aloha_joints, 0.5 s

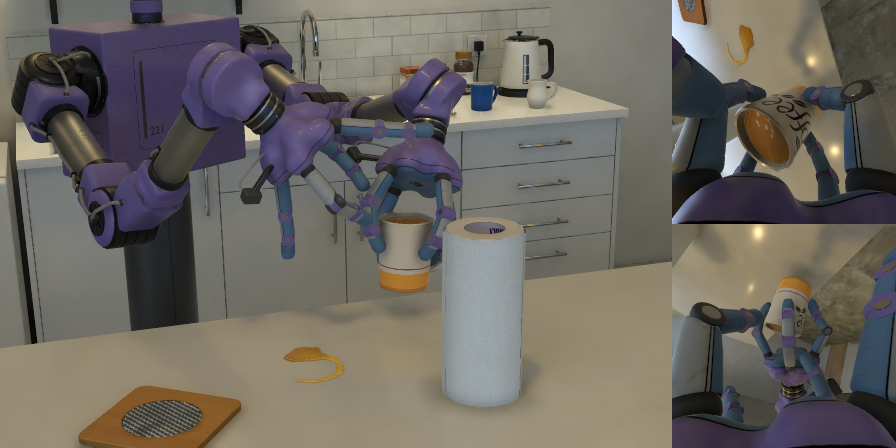R joints 57 11 77 96 -132 -63, 773 -191 1217, 38 60 -70, -67 70 23, 84, tips 0 -53 178, 143 0 161, 0 51 178, -142 0 161. L joints 72 -20 37 53 -105 41, 807 -131 1126, 22 -53 -82, -93 13 -33, 74, tips 0 49 178, 48 1 177, -2 -45 177, -50 0 178. Camera 1782 -1286 1633, -67 69 -29, 72 69 -2
[1.254, -0.356, 0.651, 0.920, -1.827, 0.716, 0.38, 0.000, 0.049, 0.178, 0.048, 0.001, 0.177, -0.002, -0.045, 0.177, -0.050, 0.000, 0.178, 1.000, 0.191, 1.352, 1.681, -2.296, -1.094, 0.43, 0.000, -0.053, 0.178, 0.143, 0.000, 0.161, 0.000, 0.051, 0.178, -0.142, 0.000, 0.161]

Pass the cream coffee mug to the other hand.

[1.259, -0.357, 0.663, 0.917, -1.882, 0.750, 0.30, -0.001, 0.019, 0.165, 0.018, -0.005, 0.165, 0.006, -0.008, 0.159, -0.011, 0.008, 0.160, 0.975, 0.110, 1.311, 1.544, -2.206, -1.164, 0.48, 0.000, -0.057, 0.179, 0.146, 0.000, 0.158, 0.000, 0.057, 0.179, -0.147, 0.000, 0.157]
